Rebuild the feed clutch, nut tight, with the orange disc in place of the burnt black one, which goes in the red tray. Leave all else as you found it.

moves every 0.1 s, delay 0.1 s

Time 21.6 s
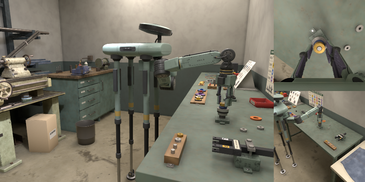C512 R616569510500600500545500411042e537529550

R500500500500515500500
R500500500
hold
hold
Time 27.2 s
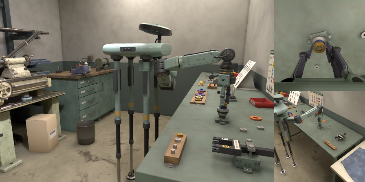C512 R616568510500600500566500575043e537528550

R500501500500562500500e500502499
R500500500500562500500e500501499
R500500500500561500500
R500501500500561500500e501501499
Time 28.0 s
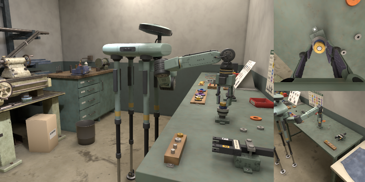C512 R616569510500600500563500422043e537528550

R500500500500537500500
hold
hold
R500500500500500500500
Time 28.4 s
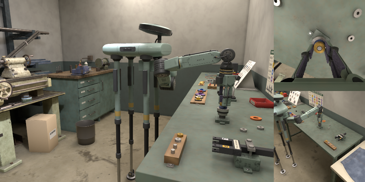C512 R616569511500600500524500403034e537528550

hold
R500500500500496500500
R500500500500476500500
R500500500500453500500e500510496
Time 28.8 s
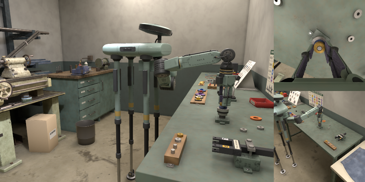C512 R616569511500600500528500404034e537528550

R500499500500441500500
R500499500500440500500e502512495
R500499500500439500500
R500499500500439500500e502509496
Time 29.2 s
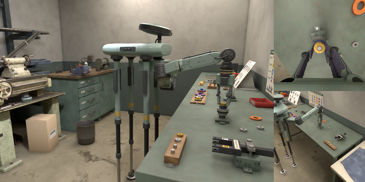C512 R616569510500600500589500455034e538533548

R500499500500438500500e500498500
R500499500500440500500e500496501
R500499500500439500500
R500498501500440500500e501499500
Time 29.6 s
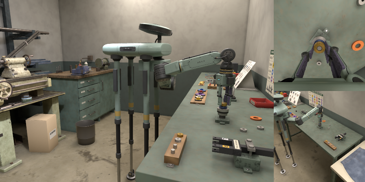C512 R616569510500600500592500540034e538534547

R500498501500439500500e500494502
R500498500500439500500
R500498500501438501500e501498501
R500498500500439500500e501495501
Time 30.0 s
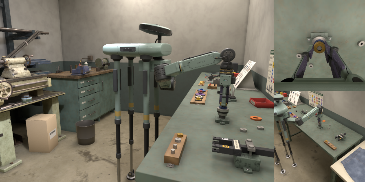C512 R616568510500600500518500598034e538535547

R500498500500439500500
R500498500500440500500e500500500
R499497500500439500500e500494502
R499497500500439500500e501498500
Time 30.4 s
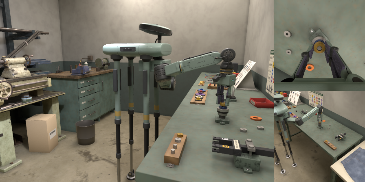C512 R616568510500600500446500584034e538535547

R499497500500439500500e500500500
R500497500500439500500e501496501
R500497500500439501500e502499500
R500497500500439500500e502501499
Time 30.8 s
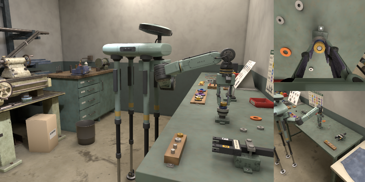C512 R616568511500600500401500512034e538535547

R500497500500440500500e501496501
R500496500500442500500e501496501
R500496499500463500500
hold
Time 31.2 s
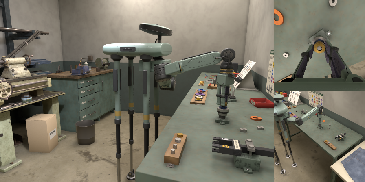C512 R616568511500600500423500436034e538534547

hold
R500497500499500500500
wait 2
R500497499500500500510
R500497499500500500508
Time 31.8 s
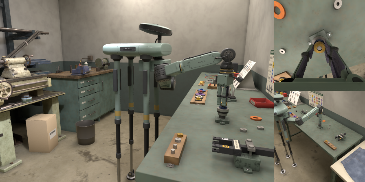C512 R616568511500600500427500432034e538535547

hold
hold
R500501500500504500500
R500500501500525500500e498494503
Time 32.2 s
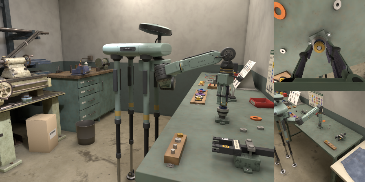C512 R616567510500600500427500432042e539535547

R500500501500547500500
R500500500499559500500e498488505
R500501500500559500500e498487506
R500500500500560500500
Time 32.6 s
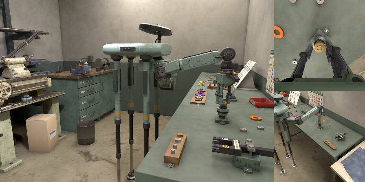C512 R616568511500600500402500480042e538532548

R499500500500561500500
R500500499500561500500e500499500
R500501500500561500500
R500501500500560500500e500503499
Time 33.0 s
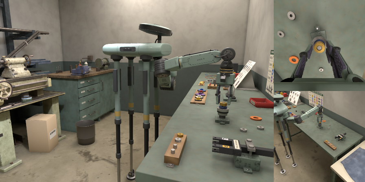C512 R616568510500600500422500562042e538528550

R499500500500562500500
R500500500500562500500
R500500500500561500500e500500499
R500500500500561500500
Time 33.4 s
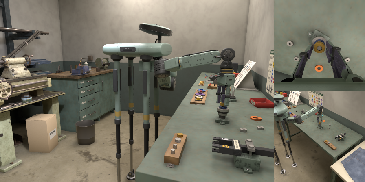C512 R616568510500600500507500600042e537528550

R500501500500561500500e500504498
R500501500500560500500
R500501500500560500500
R500499500500561500500e500501500
